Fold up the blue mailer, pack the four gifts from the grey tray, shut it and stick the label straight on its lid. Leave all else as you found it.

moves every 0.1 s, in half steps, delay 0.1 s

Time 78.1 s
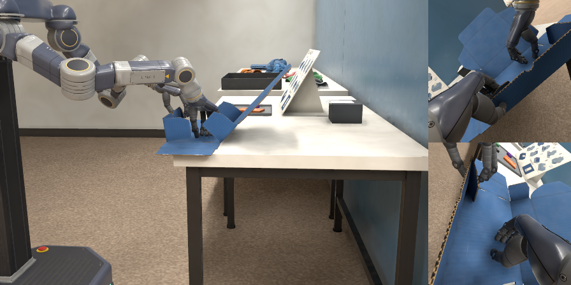C512 R484568628500600500552500585020t517528624i521561625m504565625r487566621l472569609e405519570 L465560667523597493407525529014t516461620i520435623m504431623r488426622l472424609e389548739

Rm500501500 L504500497t500503502i500501501m500502501r500508500l500508500
Rt499501500 L505500496t500502502m500502501r500506500l500506500
Lt501500501r500504500
Ri500504500 L504502497t501497500i500502500m500502500r500503500l500503500
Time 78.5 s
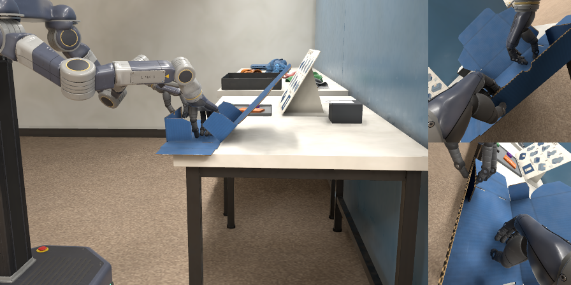C512 R484568629500600500552500585021t517528624i521561625m504565625r487566621l472569609e405519571 L465560666524597493408525529013t515464622i520436624m504435624r488436622l472434609e390548739

Rt499502500 Lt501495499i500503500m500502500r500503500l501503500
Rt499504499i500503500 Lt501494498i500504499m500503500
Rt499507499i500499500m500499500 Lt501491497i500505498
Rt499512498i500496500m500497500 Lt501489496i500506498m500503499
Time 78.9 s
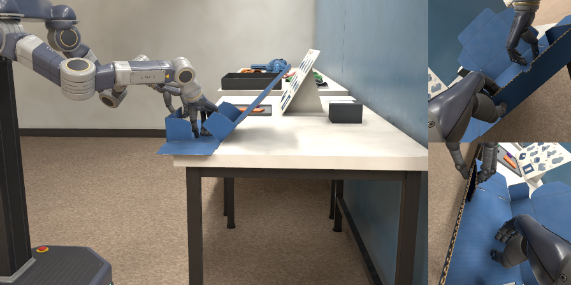C512 R484568629500600499552500585022t517528624i521563624m504565625r487566621l472569609e405519571 L466560666524597493407525529010t515462622i520438624m504438624r488439622l473437609e390548739

Rt500516496i500494499m500496499 Lt501493498i500503499m500501499
Ri500495499m500497499 Lt502491497i500504499m500501499
Rt500510498i500497499m500500499 Lt502489496i500506498m500501500
Rt499488503i501507502m500505502 Lt502487495i500508498m500502500
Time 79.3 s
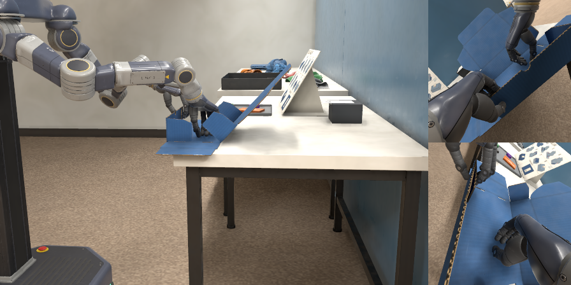C512 R485569630501600501552499585004t516541620i520559623m504561623r487566621l472569609e405520571 L466560666523597493407525529006t516460621i521439624m504439623r488439622l473437609e390548739

Ri501510503m500507503 Lt502485494i500509497
Rt498485504i501511504m500507503 Lt501492497i500505499
Rt498485504i501511504m500507503 Lt500500499i500501500m500499500
Rt498485503i501511503 Lt500502500i500499500m500497500r500498500l500498500
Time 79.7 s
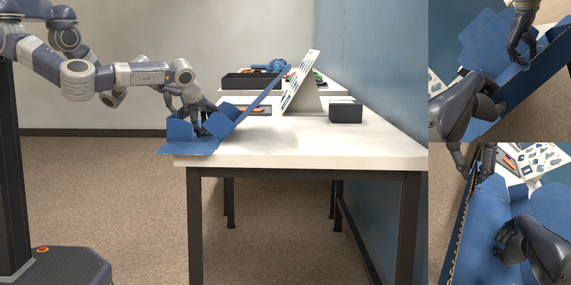C512 R485569629501600501552498585012t516536622i521561624m504564624r487566621l472569609e405520570 L466560666524597493407525529005t516459621i521438624m504441623r488439622l473437609e390548739

Rt498484503i501512503m499506502 Lt500502500i500499499
Rt498484503i501513503 L501500498t500501500
Rt498483503i501514503 Li500499500
Rt498483503i500514502m500505502 L498480499
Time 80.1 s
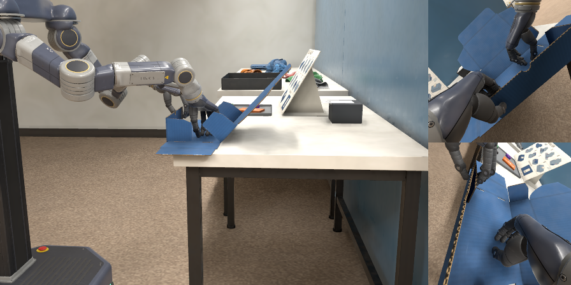C512 R485568629501600501552498585017t516532623i521562625m504567625r487566621l472569609e405520570 L466560666524597493408525529011t516463622i521437624m504438623r488437622l473435609e390548739

Rt498483503i500515502m500504502 L491436500
Rt498482503i500514502 L488410505495502504500e546460511
L490420515488504514500t501497499
Rt498482502m500502501 L497442523483508525500t500503501i500501500m500498501r500496500l500496500
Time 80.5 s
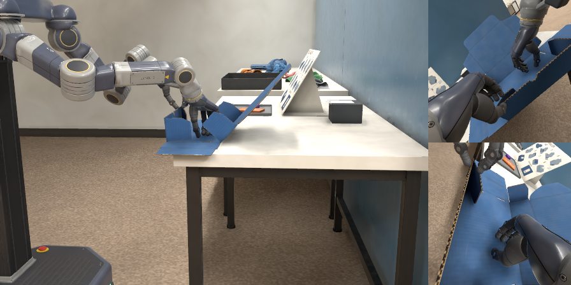C512 R485568629501600501552498585024t515530624i521570626m504568626r487566621l472569609e405519570 L464546667521597490407523529011t516463622i521436624m504438623r488437622l473435609e398541741

Ri500506501 L503460524479510527500t499507502i500500501m500497501
Ri501505501m500501501 L515472524476508528500t499508503i500499501m500497502
Rt499483501i501504500 L529480517476508528500t499507502i500498501m500498501
Rt499483501i501504500m500500501 L545486512474508527500
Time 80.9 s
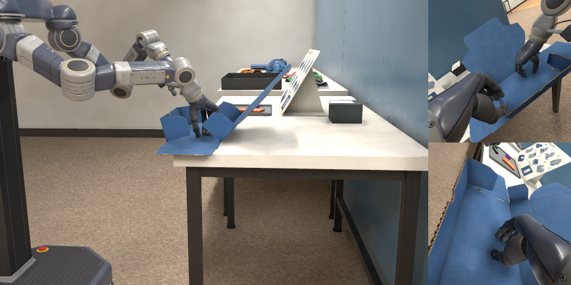C512 R485568630501600501552499585026t515528625i521570626m504568626r487566621l472569609e405519570 L465538672500596473406509532019t515469624i521436625m504435625r488433622l473432609e401537743

Ri500503500m500501500 L561492505473506526500m500499500
Ri500501501m500501500 L570498500472506524500i500499500
Ri500499501m500501500 L572500499474506525500t500501500
Ri500498500 L560500502478504520500
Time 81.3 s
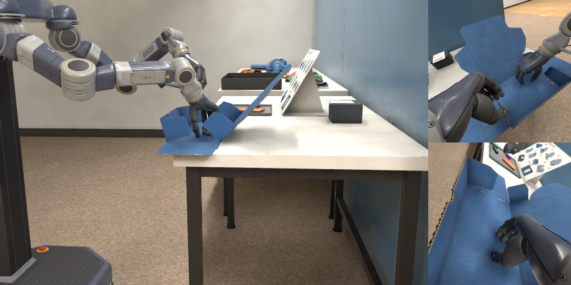C512 R485568630501600501552499585030t514525624i521571626m504568626r487566621l472569609e405519570 L477536673480587455407498537022t515471624i521434625m504434625r488433622l473431609e408531739

Rt500489502i500498500m500499500 L531500501488500510500
Rt500490501i500497499m500498499
Rt500491501i499496499
Rt500492501i499495499
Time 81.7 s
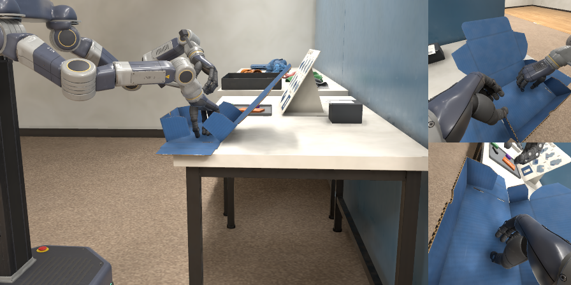C512 R485568630501600501552499585030t514524625i521571626m504567625r487566621l472569609e405519571 L483536673474582448408494538023t515472624i521434625m504434625r488433622l473431609e410530738

Ri500494499
Rt501493502i500494499
Rt501494502i500494499 L498500495e500496504
Ri500498500
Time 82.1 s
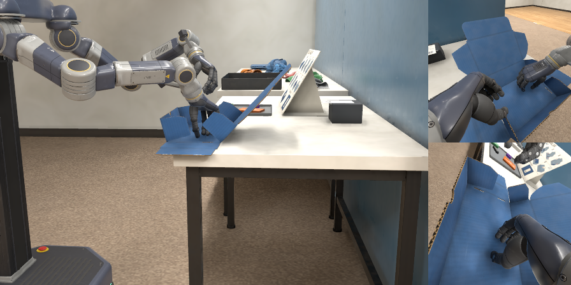C512 R485568629501600500552500585026t515525625i521565625m504566625r487566621l472569609e405519571 L483536673474582448408494538023t515472624i521434625m504434625r488433622l473431609e410530738

Rt500493501i500501500
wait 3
Rt500493501
R501500498500500500500t500493502i500501501
Rt500494502
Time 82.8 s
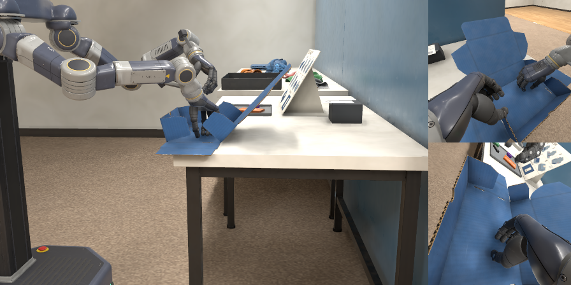C512 R485568629500600499552501585024t515526624i521565625m504566625r487566621l472569609e405518571 L483536672474582449408494538023t515472624i521434625m504434625r488433622l473431609e410529738

hold
Rt500502500
Rt499503499
Rt500504499
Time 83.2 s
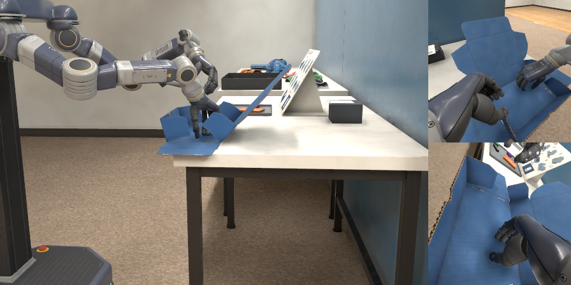C512 R485568629500600499552501585029t515522626i521566626m504566625r487566621l472569609e405519571 L483536672474582449408494538023t515472624i521434625m504434625r488433622l473431609e410529738

Rt500504498
Rt500505499i500500499
Rt500504499i500500499
R498498499
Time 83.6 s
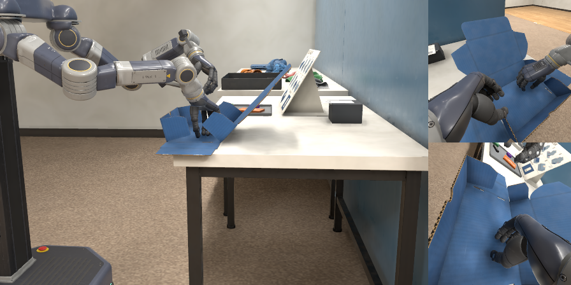C512 R485568629500600499552500585025t515527624i521566625m504566625r487566621l472569609e405519571 L483536672474582449408494538023t515472624i521434625m504434625r488433622l473431609e410529738

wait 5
Rt500499500
hold
hold
hold
L497498501
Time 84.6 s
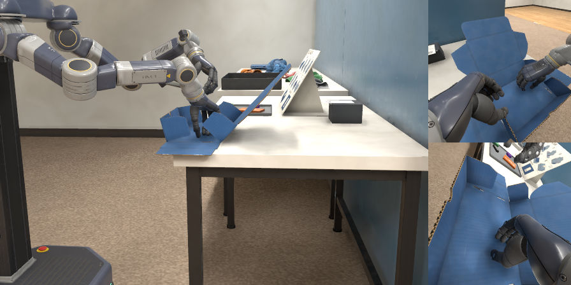C512 R485568629500600499552500585024t515527624i521566625m504566625r487566621l472569609e405519571 L483536672474582449408494538023t515472624i521434625m504434625r488433622l473431609e410529739

L495496502
hold
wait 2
Lt500502500i500496500m500499500
Lt500517502i500480500m499489501r500496500l500499500
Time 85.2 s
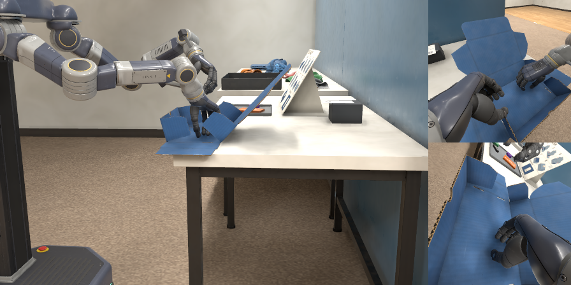C512 R485568629500600499552500585024t515527624i521566625m504566625r487566621l472569609e405519571 L483536672474582449408494538023t515472624i521434625m504434625r488433622l473431609e410530739

Lt500540498i500459495m499468499r499482501l498488500
Lt500554487i500446484m500451491r499461496l496468494
Lt500545483i500460485m500449483r500446486l497454483
Lt500529483i500476487r501458485l497460479
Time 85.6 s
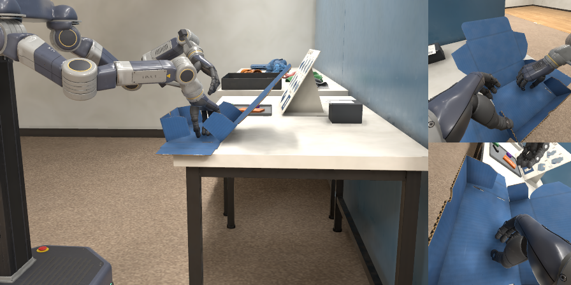C512 R485568629500600499552500585024t515527624i521566625m504566625r487566621l472569609e405519571 L483536672474582449408494538096t515517620i521387617m504395622r487406622l470410608e410530739

Li500490493m500483490l500477483
Lt500505495r500489492l501491490
Ll501495494
R496502500 L505498496494500503500l500496495
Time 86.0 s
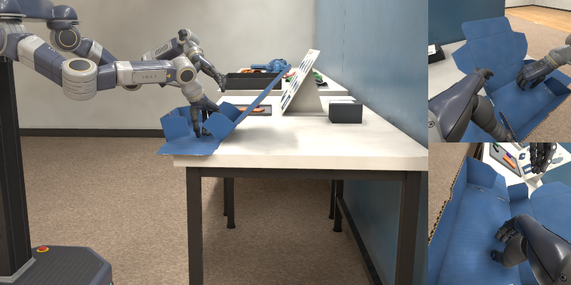C512 R485568629500600499552500585024t515527624i521566625m504566625r487566621l472569609e405519571 L483536672474582449408494538096t515536607i521371607m504370609r488372606l469379588e410530739

R496510500 L512498490481502510500
R496514498 L519500485472502515500
R496522500t500501500 L523504482468502517500
R496524500 L534512482471502517500
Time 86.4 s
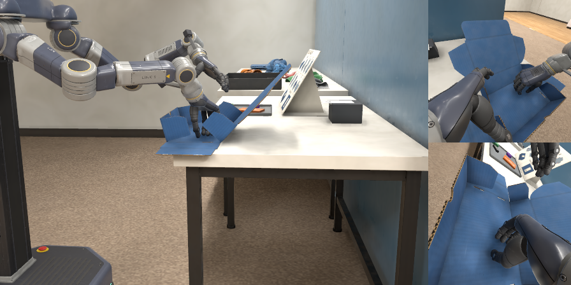C512 R485568629501600500552500585024t515527624i521566625m504566625r487566621l472569609e405519571 L486535670467571437409493540096t515536606i521371607m504370609r487369604l469376585e412530734

R496526498501498503500i500500501 L554522483477502513500
L556534484485502508500
Rt500501501 L536544487494500503500
Rt500502501 L507544495
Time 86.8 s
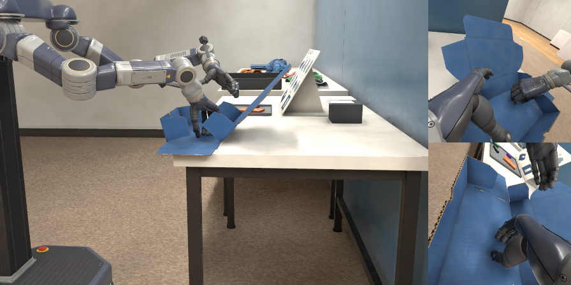C512 R485568629500600500552500586025t515526624i521565625m504566625r487566621l472569609e405519571 L495540666460557428410492543096t515536606i521371607m504370609r487369604l469376585e418525726

L479532501500496500500
L464520504501492498500
Rt500502500i500501500 L461512502501490498500e457548527
R496526500500500500500i500502500 L460508499498492499500e458542525
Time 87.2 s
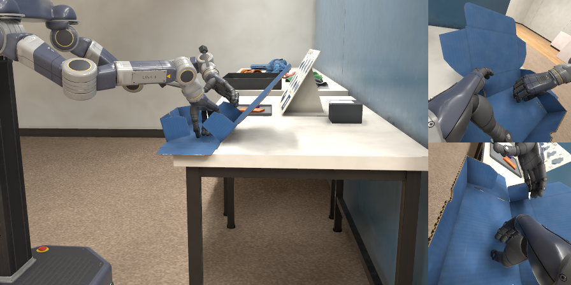C512 R485568629500600500552500586024t515527625i521565626m504566625r487566621l472569609e406519572 L491546666463558427409492540096t515536606i521371607m504370609r487369604l469376585e410534730

L459506497498492499500e458540516
L459510497500492500500
Rt500503500 L460512499500492500500r499501501
R496526498 L460518499498492499500
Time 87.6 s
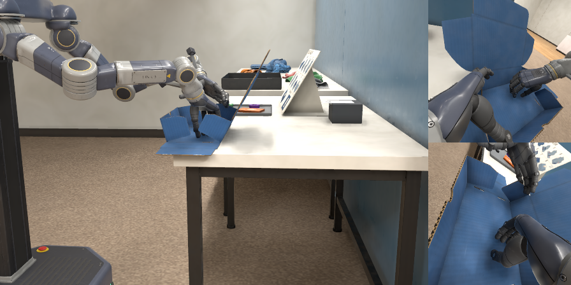C512 R485568629500600499552500585024t515527625i521566625m504566625r487566621l472569609e406519572 L482548665469558424406494534096t515536606i521371607m504370609r489368603l469376585e401543732

L463522497498490499500r498502502
L472528497497492492500
L486536497494494481500
L498532495493490478500r497501501
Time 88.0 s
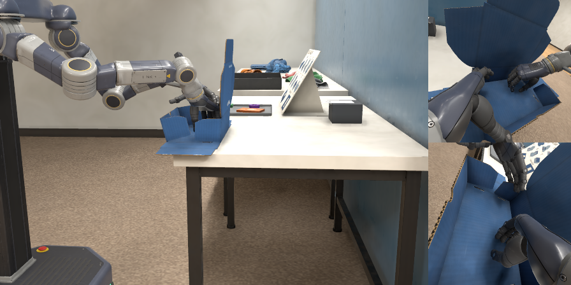C512 R485568629500600499552500585024t515527625i521566625m504566625r487566621l472569609e406519572 L475552665478558421404501527096t515536606i521371607m504370609r489369605l469376585e390552730

L505518487497478489500l500499498
Rt501502500 L507510481500470500500
L510508476500468504500r496500500l500498497
L512506477498468504500l500498497
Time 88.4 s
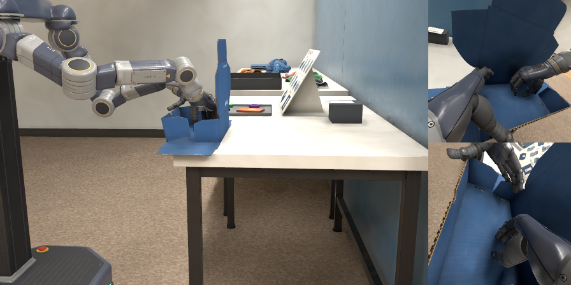C512 R485568629500600499552500585024t515528625i521566625m504566625r487566621l472569609e406519572 L477554662497558418401509510096t516537606i521371607m504370609r489370605l469376585e382557726

L511504479498468504500r495500500
Ri500501501 L513504480500468504500t498499501l500498497
L515502481500468504500r495499500l500497496
L512502486499474502500r495499499
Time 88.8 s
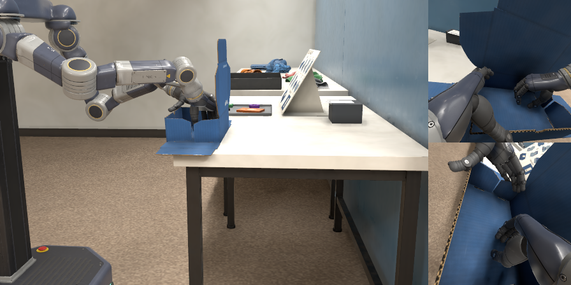C512 R485568629500600500552500585024t515527625i521566625m504566625r487566621l472569609e406519572 L480554658515558420401508487096t515536606i521371607m504370609r489371605l468375583e379560721

Rt501503499 Lr495498499l501499498
Lr496499499l502501500
Lt501500500
Ri501503500 L504506500r497499499l502501502
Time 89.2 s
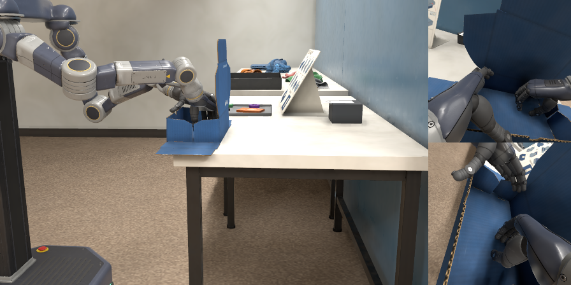C512 R485568629500600500552500586024t515527624i521565626m504566625r487566621l472569609e405519572 L481553657522557421403508479096t514536606i521371607m504370609r486370605l469373580e378560720

Ll502501503
R496510500
R496482500t500504500 Lr498498499
R493444496i500502501 Lr498498498l502503503
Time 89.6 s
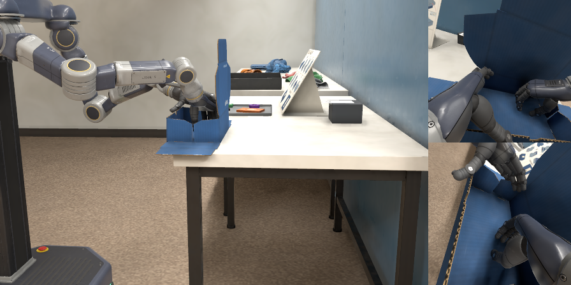C512 R485568629500600500552500586023t516529624i522567625m504566625r487566621l472569609e405519571 L481553657522557421403508479096t515536606i521371607m504370609r487370605l469373580e378560720

R489408487t500499500i499499500e502462474 Ll502503504
R480398478502502501500t500497500e498454465 Lt499500500
R475400469504506502500 Ll503504506
R468420458508512506500i500499500 Lr498497498l502503504
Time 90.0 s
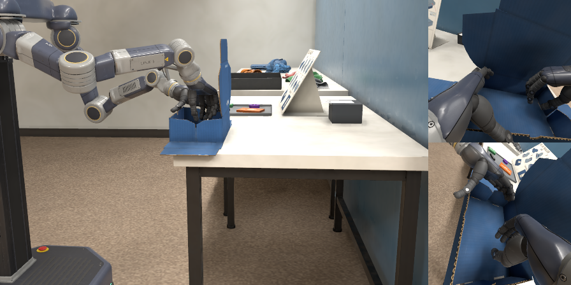C512 R483549626500600501553500585023t515529624i521567626m504566625r487566621l472569609e405511564 L481553656522557421403508479096t515536606i521371607m504370609r487370605l469374581e378560720

R457448448511520513500 Ll502503504
R452472441515526515500
R450486440519528516500
R451494443518526518500e447520454 Lr497497498
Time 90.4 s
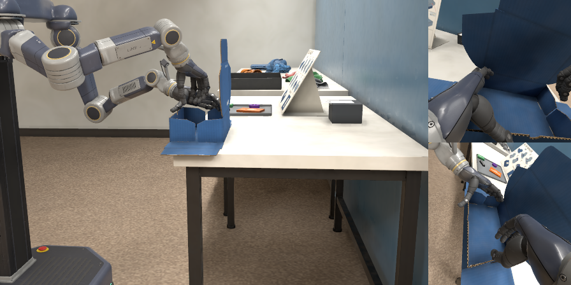C512 R473539614492599511566497575024t515528624i521566626m504566625r487566621l472569609e395513552 L481553656522557421403508479096t515536606i521371607m504370609r488370605l469375583e378560720

R453494444516526517500e445516458
R450496445517528515500e441522462 Ll502503503
R450498445519528516500e438528468
R449506446519526516500e437532474 Lr496497498
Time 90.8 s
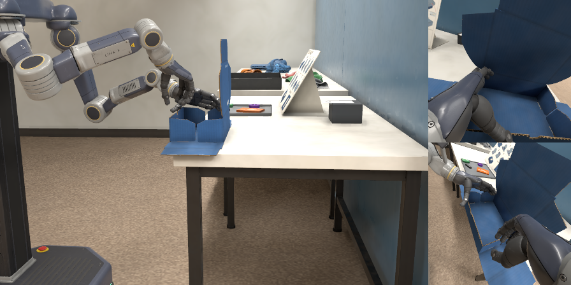C512 R462538602484595526581497559024t515528624i521566626m504566625r487566621l472569609e382518544 L481553656522557421403508479096t515536606i521371607m504370609r488369605l469375583e378560720

R449514451519524515500e433538481
R450522458523524512500e430544488 Ll501502503
R450530462524524510500 Lt499500500
R450540465526522511500 Lt499500500l502503504
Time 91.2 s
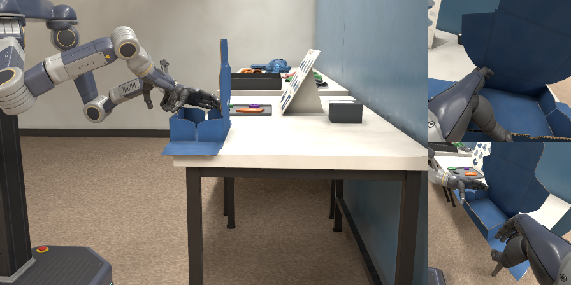C512 R452541592482588545591497542024t515528624i521566626m504566625r487566621l472569609e366528541 L481553656522557421403508479096t515536606i521371607m504370609r488369604l469374583e378560720

R450548470527520509500 Lt499500500
R450550474528520508500 Lt500500499
R452550475528520508500
R452548475527520509500
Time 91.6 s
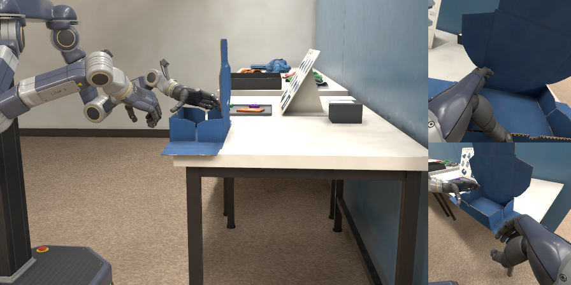C512 R441551586485575565596496526024t515528624i521566626m504566625r487566621l472569609e349542547 L481553656522557421403508479096t515537606i521371607m504370609r488369605l469375583e378560720

R452548475527520509500
R454546476528520508500e442540551
R454546476528520508500e448536552 Lt500499501
R465534482520516506500
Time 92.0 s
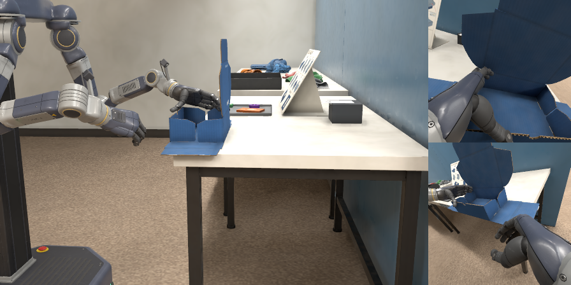C512 R431561581493559581599498510024t515528624i521566626m504566625r487566621l472569609e336551559 L481553656522557421403508479096t515537605i521371607m504370609r488369605l469375583e378560720

R484514492 Lt500498502l501503503
R496502500502500501500
R499500502
hold
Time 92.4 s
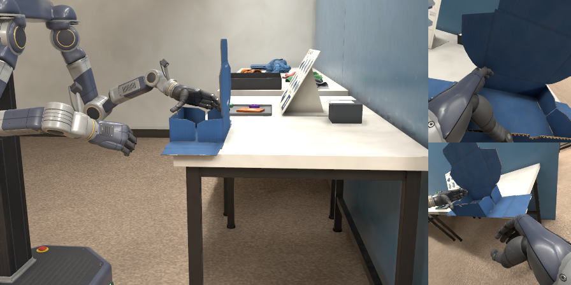C512 R428564579496553585600500505024t515527624i521566626m504566625r487566621l472569609e334553561 L481553656522557421403508479096t515536606i521371607m504370609r488369605l469375583e378560720

Lt499499501r496498497l501502503
Rt500498501i500503500m500501500
Rt499484502i500520500m500511501r500505501 Ll501503504
Rt499462499i500543494m500532499r499521501l499511500 Lr496498498
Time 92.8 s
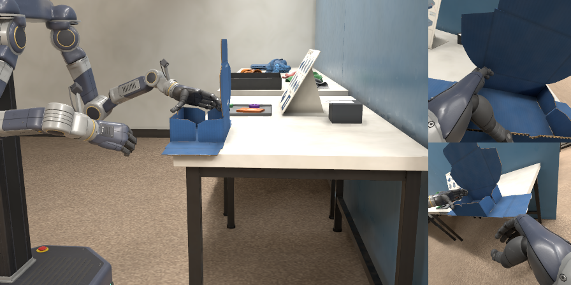C512 R428564579496553585600500505026t515526624i521568626m504566625r487566621l472569609e334553561 L481553656522557421403508479096t515536607i521371607m504370609r487369604l469375583e378560720

Rt500446487i500551487m500549491r500541496l496531494 Lt499500500r496498499
Rt500455484i500541483m500551483r500553485l496546483
Rt498472485i500522488r501541485l496542477
Rt500487489i500512492l500523484 Lt499500500
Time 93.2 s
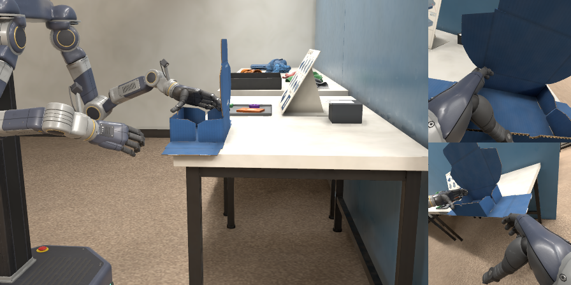C512 R428564579496553585600500505096t515472614i521622613m504620615r487614615l468607600e334553561 L481553656522558421403508478096t515536606i521371607m504370609r487369603l469375584e378560720

Rm500506496r500511493l503509491 Lr496499500
Rl502505494
R504516500506502501500 Lt499500500r497499500
R512550495520506501500 Ll501502503
